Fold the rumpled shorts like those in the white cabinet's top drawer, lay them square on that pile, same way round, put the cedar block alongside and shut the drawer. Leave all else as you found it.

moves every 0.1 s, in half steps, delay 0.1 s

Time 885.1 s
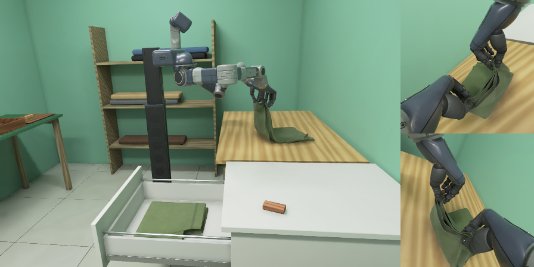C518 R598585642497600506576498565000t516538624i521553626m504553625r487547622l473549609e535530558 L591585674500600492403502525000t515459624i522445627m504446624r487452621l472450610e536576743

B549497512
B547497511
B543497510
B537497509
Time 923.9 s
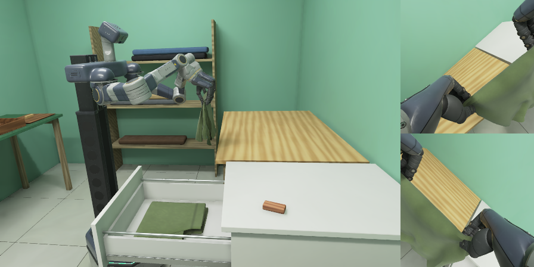C518 R501566581507600503600493506004t515530625i521549625m503549626r487547622l472549609e428539511 L506566635506600496403507524004t517469625i522449626m502451626r487453622l472451609e456574689

R498498503 B479465492
B485476495
B493488497
B499494499
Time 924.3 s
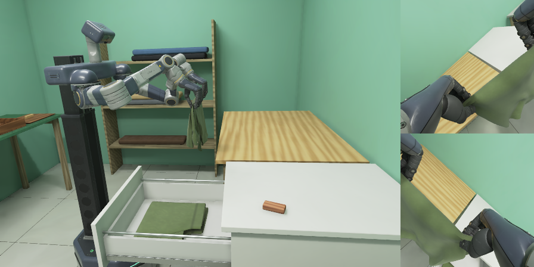C518 R490566564507600503600493503004t515530625i521549625m503549626r487547622l472549609e418539500 L496566618506600496404507527004t518469625i522449626m502451626r487453622l472451609e449574677

B500491500
B500481501
B500470500
B500460499
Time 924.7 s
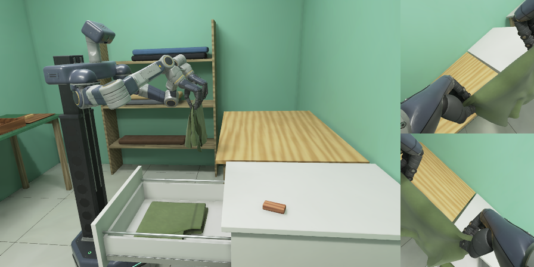C518 R490566562507600502600493504004t515530625i521549625m503549626r487547622l472549609e417539492 L497566616506600495404507526004t518469625i522449626m502451626r487453622l472451609e448574670

B500452499
B500445500
B500441501
B500438500
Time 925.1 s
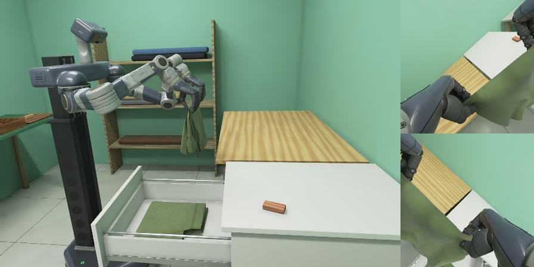C518 R487566538507600503600493503004t515530625i521549625m503549626r487547622l472549609e414539469 L494566592506600495404507527004t518469625i522449626m502451626r487453622l472451609e445574647

B500436500
B500435500
B500436500
B500439499
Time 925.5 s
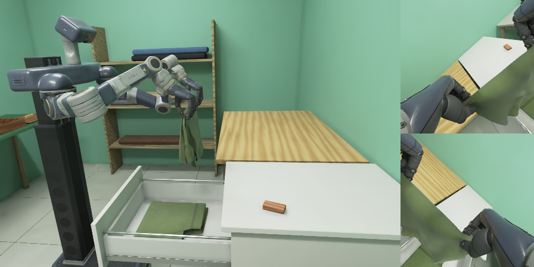C518 R483566510507600503600493503004t515530625i521549625m503549626r487547622l472549609e410539441 L490566564506600495404507527004t518469625i522449626m502451626r487453622l472451609e442574619

L498498503 B500444500
B500450500
B500457500
B500465500
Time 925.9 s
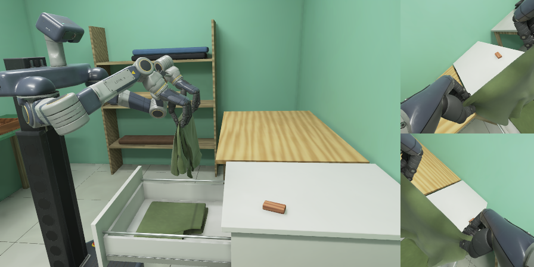C518 R481566488507600503600493503004t515530625i521549625m503549626r487547622l472549609e408539423 L487566542506600496404507527004t518469625i522449626m502451626r487453622l472451609e439574601

B500475500
B500485500
hold
hold
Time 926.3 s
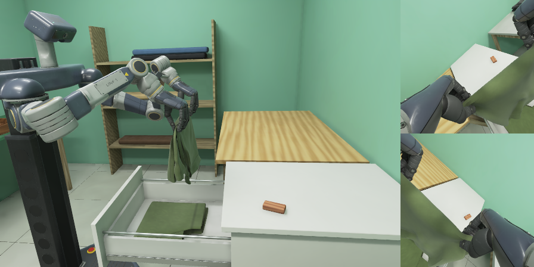C518 R479566476507600503600493503004t515530625i521549625m503549626r487547622l472549609e407539412 L486566530506600496404507527004t518469625i522449626m502451626r487453622l472451609e438574589

hold
hold
hold
hold
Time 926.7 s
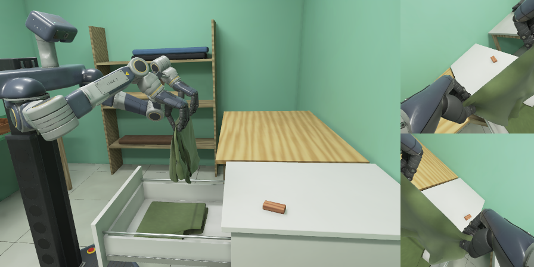C518 R479566477507600502600493503004t515530625i521549625m503549626r487547622l472549609e406539411 L486566531506600495404507527004t518469625i522449626m502451626r487453622l472451609e438574589

hold
hold
hold
hold
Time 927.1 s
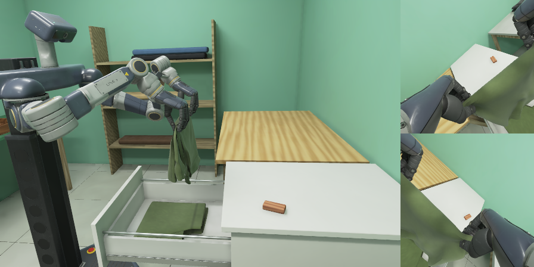C518 R479566476507600503600493503004t515530625i521549625m503549626r487547622l472549609e406539411 L486566530506600496404507527004t518469625i522449626m502451626r487453622l472451609e438574589

hold
hold
hold
hold
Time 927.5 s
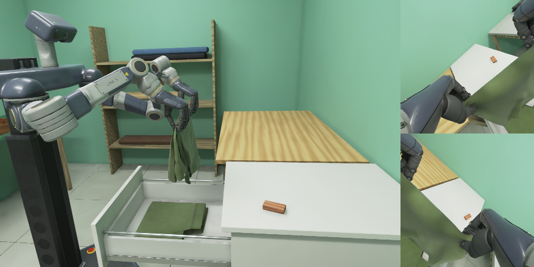C518 R479566477507600503600493503004t515530625i521549625m503549626r487547622l472549609e406539411 L486566531506600496404507527004t518469625i522449626m502451626r487453622l472451609e438574589

hold
hold
hold
hold
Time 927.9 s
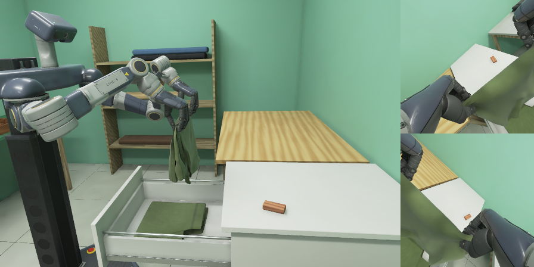C518 R479566477507600503600493503004t515530625i521549625m503549626r487547622l472549609e406539411 L486566531506600495404507527004t518469625i522449626m502451626r487453622l472451609e438574589

hold
L497498501
hold
hold
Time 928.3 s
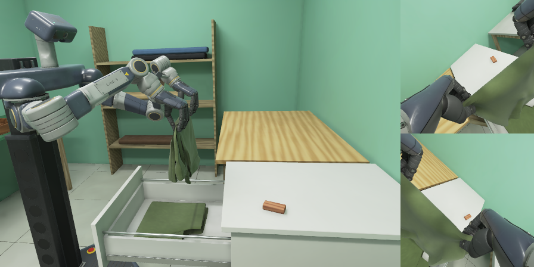C518 R479566477507600503600493503004t515530625i521549625m503549626r487547622l472549609e406539411 L486566531506600495404507527004t518469625i522449626m502451626r487453622l472451609e438574589

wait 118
R500502500 L500502500
R505508499 L505508499
R511516497499500497500 L510516499499500497500
R515520497 L513520498
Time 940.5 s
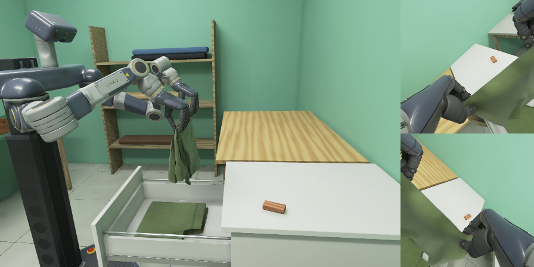C518 R480567476507600503600493503004t515530625i521549625m503549626r487547622l472549609e407539411 L487567530506600496404507527004t518469625i522448626m502451626r487453622l472451609e438574589

R517526498499500497500 L517526498499500497500
R520530498500500496500 L521530496500500496500
R521534496 L521534496500500496500
R521534496499500497500 L521534496
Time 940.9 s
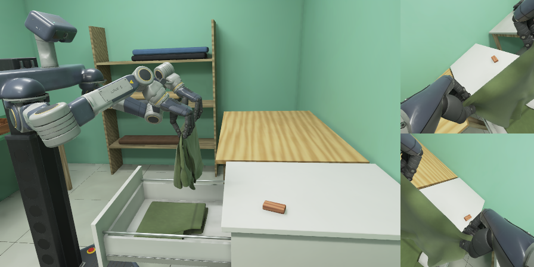C518 R485574476509600503599490503004t515530625i521549625m503549626r487547622l472549609e408545412 L492574529509600496404510527004t518469625i522448626m502451626r487453622l472451609e435580589

R520534498499500495500e503518502 L520534498499500497500
R518534497e503516502 L518534497499500495500
R518534497500500496500e503520502 L517534498499500495500e493512500
R518534497500500496500 L517536498e489518503
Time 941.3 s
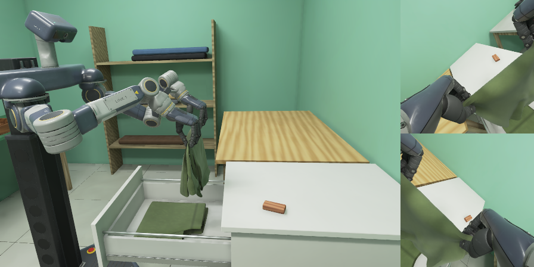C518 R490582475512599502599488503004t515530625i521549625m503549626r487547622l472549609e408549412 L497582528511599495404512527004t518469625i522448626m502451626r487453622l472451609e433584590

R517536498499500495500 L517536498499500495500
R517536498499500495500 L517536498500500493500
R515536497499500495500 L516536500500500493500
R514536499500500493500 L514536499499500495500
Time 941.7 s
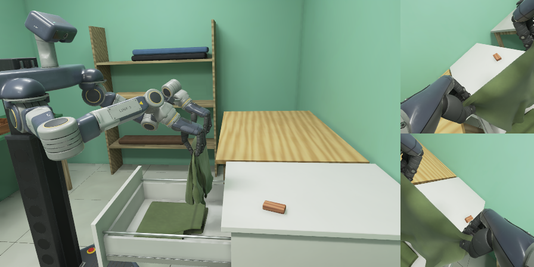C518 R495590474515599501599485504004t515530625i521549625m503549626r487547622l472549609e409554413 L501590528515599495405516527004t518468625i522448626m502451626r487453622l472451609e430589590

R514538499500500493500 L513536498499500495500
R513538498499500495500e501522505 L513536498500500493500
R513536498499500495500e501520505 L513538498500500493500
R513538498500500493500e500522504 L512538500499500495500
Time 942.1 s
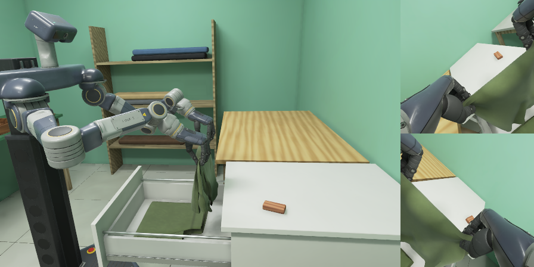C518 R498599474520598501598480504004t515530625i521549625m503549626r487547622l472549609e409559414 L505599527519598494406520527004t518468625i522448626m502451626r487453622l472451609e426594590

R512538500500500493500 L513538501499500495500
R512538500500500493500 L513538498500500493500
R513538498500500493500 L512538500500500493500
R513538498499500495500 L512538500500500493500
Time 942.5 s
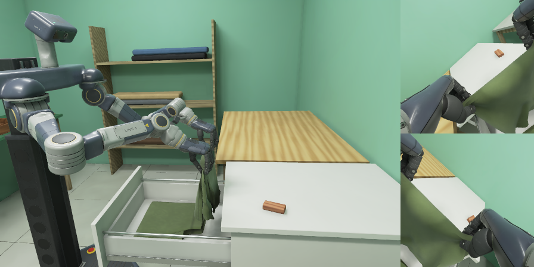C518 R502608473524597501597476504004t515530625i521549625m503549626r487547622l472549609e408566415 L508608527523597494407524526004t518468625i522448626m502451626r487453622l472451609e422599589

R512538500499500495500 L512538500499500495500
R510538499500500493500 L510538499499500495500e488512500
R508532498 L508532498499500495500e490508501
R505526499499500495500 L507526500499500495500
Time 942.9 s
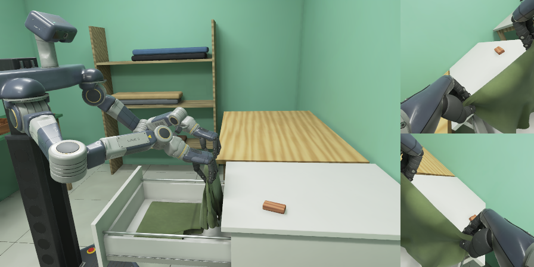C518 R505617473528596500596472504004t515530625i521549625m503549626r487547622l472549609e408571417 L511617527527596493408528526004t518468625i522448626m502451626r487453622l472451609e419601589

R504518500 L504518500500500496500
R503514499 L502512501
L500504500499500497500
hold
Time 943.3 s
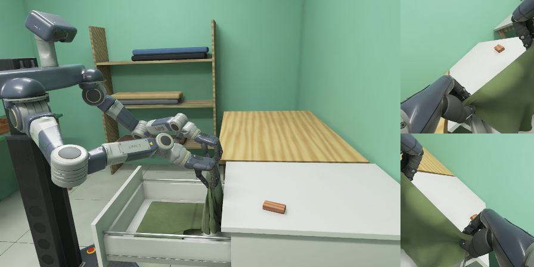C518 R507621473530595500595470504004t515530625i521549625m503549626r487547622l472549609e407574418 L513621526530595493408530526004t518468625i522448626m502451626r487453622l472451609e418603589

hold
hold
hold
hold
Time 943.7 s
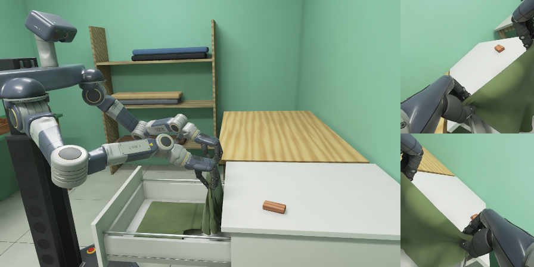C518 R506621473530595500595470504004t515530625i521549625m503549626r487547622l472549609e407574418 L513621526530595493409531526004t518468625i522448626m502451626r487453622l472451609e418603589

hold
hold
hold
hold
hold
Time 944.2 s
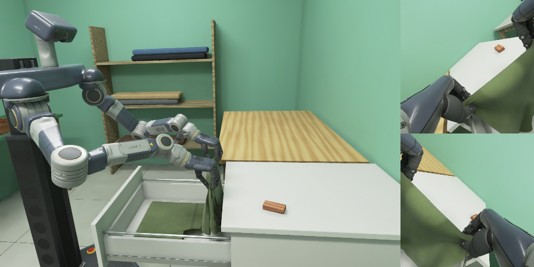C518 R507621473530595500595470504004t515530625i521549625m503549626r487547622l472549609e407574418 L513621526530595493409531526004t518468625i522448626m502451626r487453622l472451609e418603589

hold
R500500500501500498500 L498500499
R500504500 L500504500
R501510498499500497500e502502504 L503510499
R503514499 L503514499499500497500
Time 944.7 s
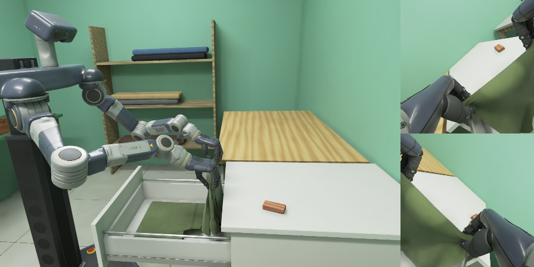C518 R507622472531595500595469504004t515530625i521549625m503549626r487547622l472549609e407575418 L514622526530595493409531526004t518468625i522448626m502451626r487453622l472451609e418603588

R504518500499500497500 L503518499
R504522500500500496500 L502522501499500497500
R503524499500502496500 L502522501499500497500
R500522500 L500522500500500496500
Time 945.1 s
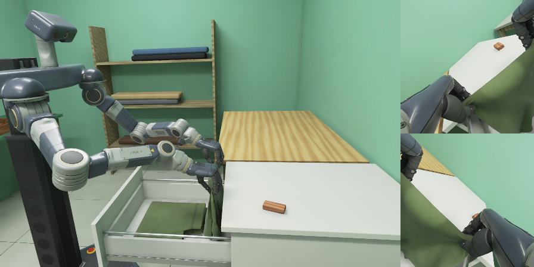C518 R509627472534594500594466504004t515530625i521549625m503549626r487547622l472549609e407578420 L515627526532594492409533526004t518468625i522448626m502451626r487453622l472451609e416605588

R497524501499500497500 L498524499
R496524500 L497524501499500497500
R496524500499500497500 L496524500
R495524501 L493524500
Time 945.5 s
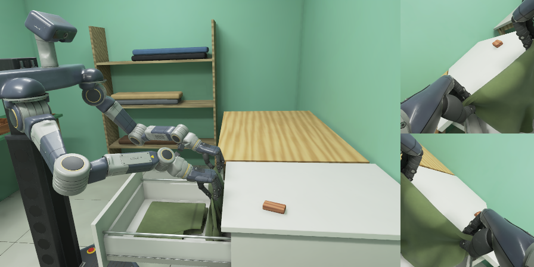C518 R508633472535594499594465504004t515530625i521549625m503549626r487547622l472549609e405583421 L515633526534594492410535526004t518468625i522448626m502451626r487453622l472451609e414607587

R489520503499500497500e494514503 L490520501499500497500
R485516503e491512499 L485516503
R478512501499500497500e485516498 L479510504499500497500
R476506502e481516496 L475506504
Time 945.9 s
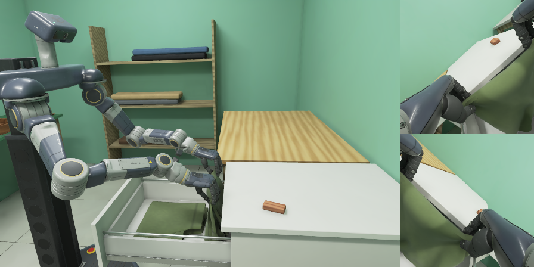C518 R506637473536593499593464504004t515530625i521549625m503549626r487547622l472549609e404585421 L513637526535593492410536526004t518468625i522448626m502451626r487453622l472451609e411609587

R473504503501500498500e482514494 L472504505501500498500
R473502503 L472502505
R472502505 L474502506
R472502505 L473502503
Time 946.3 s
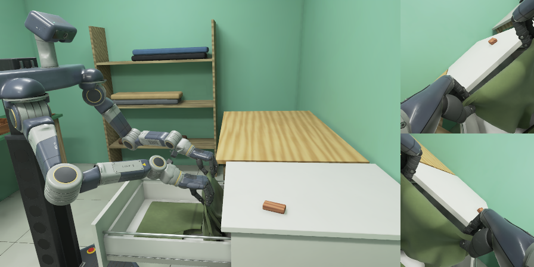C518 R500638473537593500593463504004t515530625i521549625m503549626r487547622l472549609e398590420 L506638527536593492411537526004t518468625i522448626m502451626r487453622l472451609e404613587

R473504503 L473504503e479510504
R473504503 L472504505e478508506
R473504503 L472504505
R473504503 L473502503
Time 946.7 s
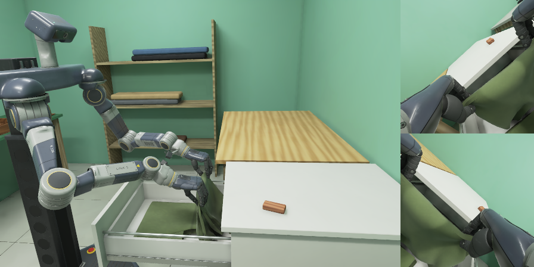C518 R495639474537593499593463504004t515530625i521549625m503549626r487547622l472549609e395592419 L501639528536593492411537526004t518468625i522448626m502451626r487453622l472451609e400615588

R472504505 L475504504
R473502503 L473504503
R473504503e484508495 L473502503
R475504504e486506496 L474502506
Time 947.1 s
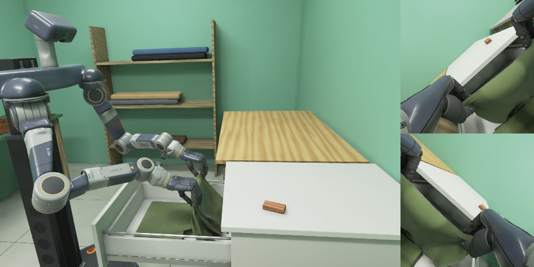C518 R489640474537593499593463504004t515530625i521549625m503549626r487547622l472549609e389595418 L495640528536593492411537526004t518468625i522448626m502451626r487453622l472451609e392618587

R476502505e488506497 L476502505
R480500502e488506497 L480502502
R485502503e491504499 L486500501
R490500501e496502500 L489500503
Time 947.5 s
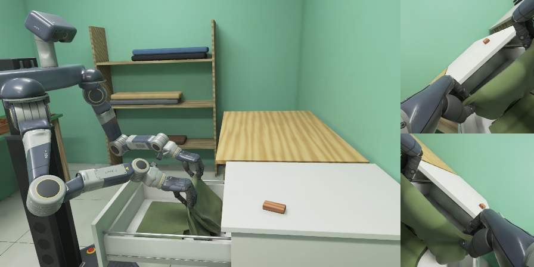C518 R485641475537593500593463504004t515530625i521549625m503549626r487547622l472549609e386596417 L491641529536593492411536526004t518468625i522448626m502451626r487453622l472451609e387620585

R493498500e498502499
hold
hold
R499498502 L498498499498500499500
hold
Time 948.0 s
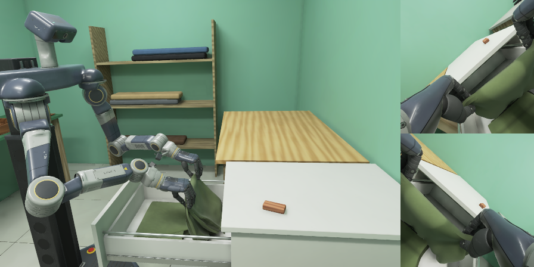C518 R484641475537593499593463504004t515530625i521549625m503549626r487547622l472549609e386597417 L491641529536593492411536526004t518468625i522448626m502451626r487453622l472451609e387620585

L497498501
hold
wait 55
R496500500 L495500501
R490504501 L489502503
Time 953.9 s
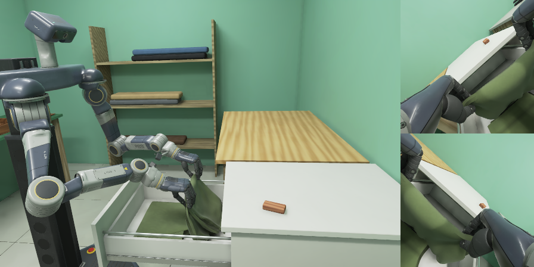C518 R484642475537593499593463504004t515530625i521549625m503549626r487547622l472549609e386597417 L490641529536593492411537526004t518468625i522448626m502451626r487453622l472451609e386620585

R485506503 L485506503
R480508502499500502500 L480508502502500501500
R476510502 L476512505501500503500
R473514503501500503500e488502497 L474514506501500503500
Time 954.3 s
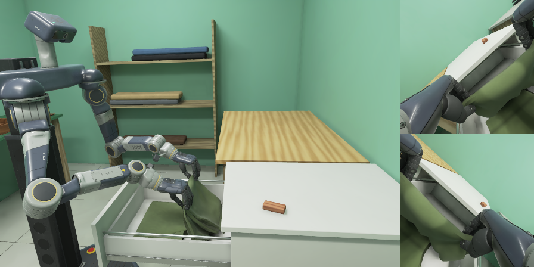C518 R481643476537593499593463504004t515530625i521549625m503549626r487547622l472549609e384598417 L487643529535593492410536526004t518468625i522448626m502451626r487453622l472451609e383621584

R473516503501500505500 L472514505501500503500
R473514503500500504500 L473514503501500503500
R472516505500500504500 L474516506500500504500
R473516503 L472516505500500504500
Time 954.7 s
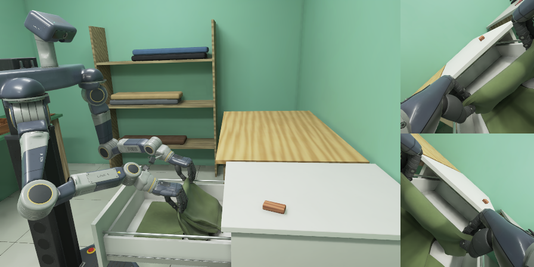C518 R475647476534594500594466504004t515530625i521549625m503549626r487547622l472549609e380599417 L482647530533594493410534526004t518468625i522448626m502451626r487453622l472451609e375622580

R473516503500500504500 L472516505501500503500
R472516505 L472516505502500504500
R473516503500500504500 L474516506501500505500
R473516503500500507500 L475518504501500505500
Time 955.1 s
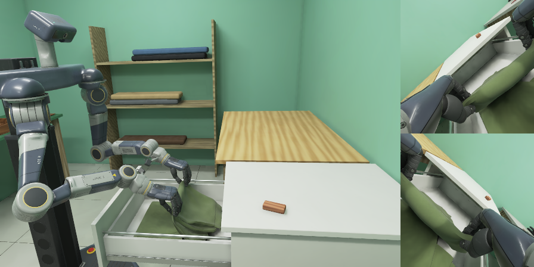C518 R469651477531595500595469504004t515530625i521549625m503549626r487547622l472549609e375601417 L475651531530595493408530526004t518468625i522448626m502451626r487453622l472451609e365623573

R475516504500500507500 L475518504501500505500
R475516504500500507500 L475516504500500507500
R474518506500500507500 L475516504500500507500
R475518504500500507500e495498497 L473518503500500507500
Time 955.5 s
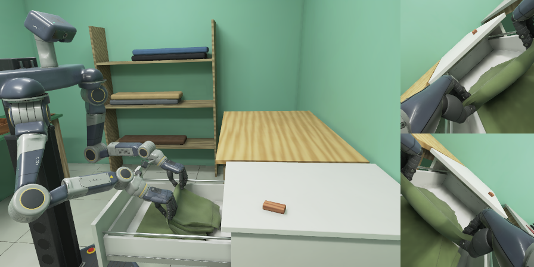C518 R463656478526597500597474504004t515530625i521549625m503549626r487547622l472549609e373602417 L470655532525597494407526526004t518468625i522448626m502451626r487453622l472451609e360622568

R475518504500500507500e496498495 L474518506500500507500
R476516502500500507500e493500496 L474518506500500507500
R475518504500500507500e492500498 L475518504500500507500
R473518503500500507500e493498496 L475516504500500507500
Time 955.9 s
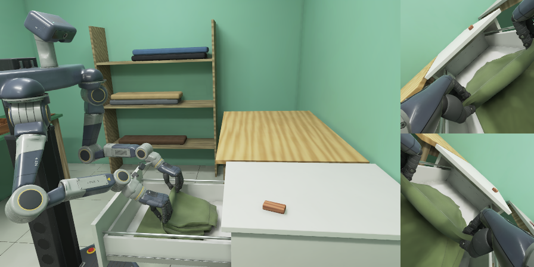C518 R459659478521598501598479504004t515530625i521549625m503549626r487547622l472549609e372602417 L465659532520598494406521526004t518468625i522448626m502451626r487453622l472451609e356622565

R473518503500500507500e493500496 L474518506500500507500
R475516504500500507500e495500497 L473518503500500507500
R475516504500500507500e495500497 L475516504500500507500
R475516504502500508500e495498497 L475516504502500508500e485492482
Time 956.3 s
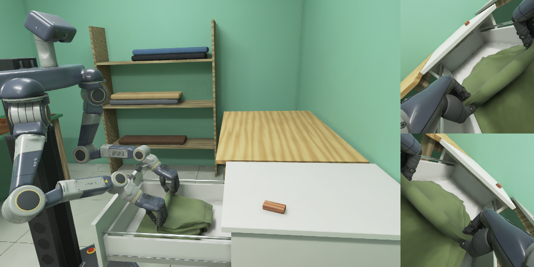C518 R453663479516599501599484504004t515530625i521549625m503549626r487547622l472549609e370602416 L459663533515599495405516526004t518468625i522448626m502451626r487453622l472451609e352620561

R475516504502500508500e497498498 L473518503502500508500
R475516504500500507500 L475516504500500507500
R477514503500500507500 L477514503500500507500
R481510505500500507500 L482510503500500507500
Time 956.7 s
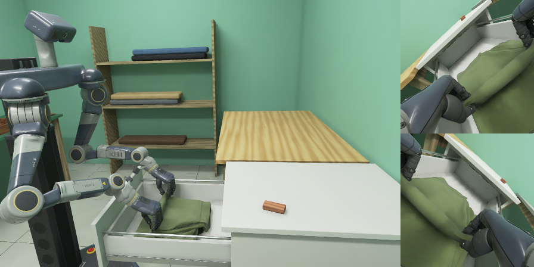C518 R447668479510599503599490503004t515530625i521549625m503549626r487547622l472549609e369602416 L453668533509599496404510526004t518468625i522448626m502451626r487453622l472451609e347618557

R485508503 L485508503
R489506503 L489506503501500503500
hold
L496500502
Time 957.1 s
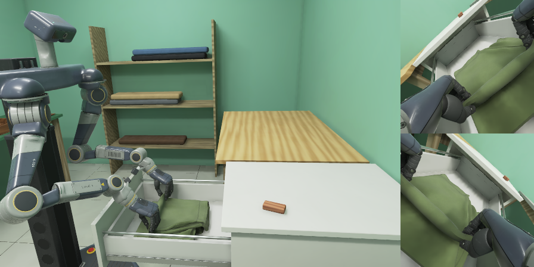C518 R445669480508600503600492503004t515530625i521549625m503549626r487547622l472549609e368602416 L451669534507600496404508526004t518468625i522448626m502451626r487453622l472451609e346618556

R497500501499500502500
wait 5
R499500502
hold
hold
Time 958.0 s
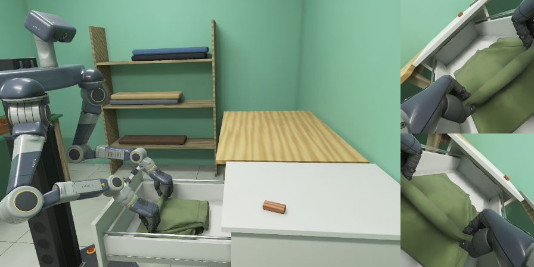C518 R445670480507600502600492503004t515530625i521549625m503549626r487547622l472549609e368602416 L451669534507600496404507526004t518468625i522448626m502451626r487453622l472451609e346618556

hold
R496500502502500501500 L497500501499500502500
R495500501 L495502501
R493502500501500503500 L493504500501500503500
R492502502500500504500 L491504499500500504500
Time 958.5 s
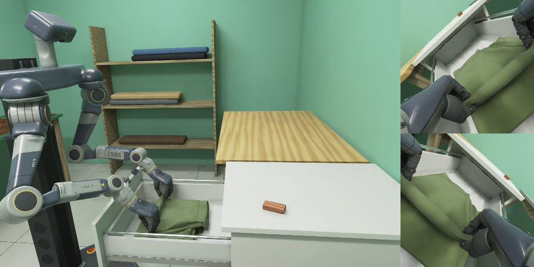C518 R444670480507600503600493503004t515530625i521549625m503549626r487547622l472549609e368602416 L451670534506600496404507526004t518468625i522448626m502451626r487453622l472451609e346618556

R489504503500500507500 L490506501499500506500
R487506502500500507500 L489506503500502507500
R488506500501500505500 L487506502500502507500
R487506502501500505500 L488506500500500507500
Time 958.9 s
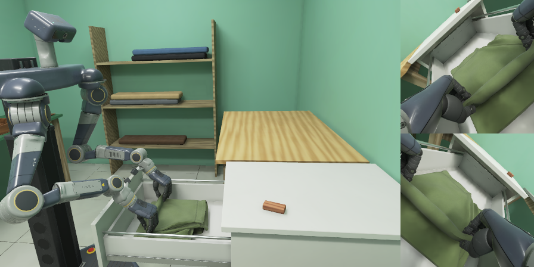C518 R442671480502600504600498503004t515530625i521549625m503549626r487547622l472549609e369602415 L448671534501600496404502527004t518469625i522448626m502451626r487453622l472451609e346618556

R487506502500500507500 L488508500500500507500
R487506502500498507500 L487510502500500507500
R487508502500500507500 L487510502500500507500
R487508502500500507500 L487510502500500507500
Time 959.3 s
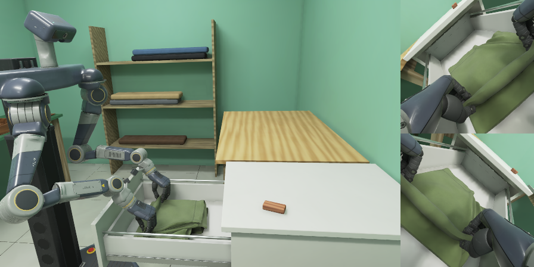C518 R439673480497600504600503503004t515530625i521549625m503549626r487547622l472549609e369601415 L446673534496600497404497527004t518469625i522448626m502452626r487453622l472451609e347618556

R487508502501500510500 L486510504502500508500
R487508502501500510500 L485512503501500510500
R486510501501500510500 L485514503500500512500
R486512501501500510500t504535485 L485516503500500512500t501465485m503510495
